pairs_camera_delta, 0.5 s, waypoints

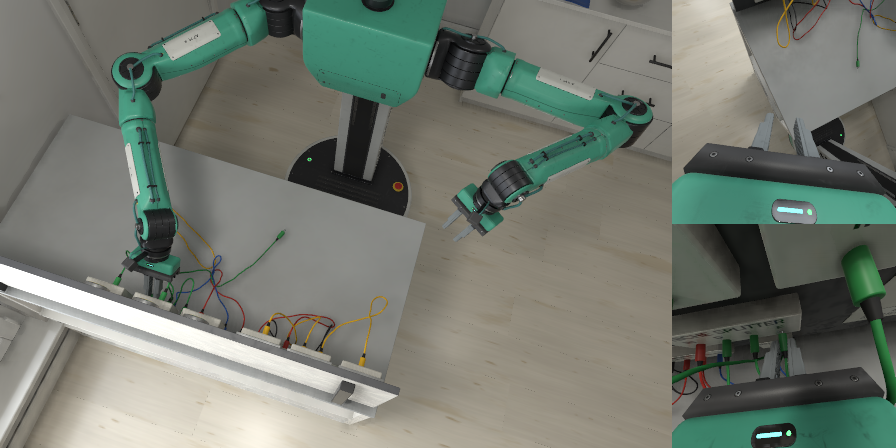R -463 178 1297, -23 85 47, -95 -29 7, 12. L 286 15 1255, -41 51 76, -61 -77 19, 31. Base. Camera 1468, 6 -39 -92

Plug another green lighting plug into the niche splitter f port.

R: position x=-3 y=+10 z=-5 rotation rx=-0.6 ry=-0.1 rz=+0.1 grip=-12 | L: position x=+0 y=+1 z=+0 | base forward=+0 left=+0 turn_left=+0.0
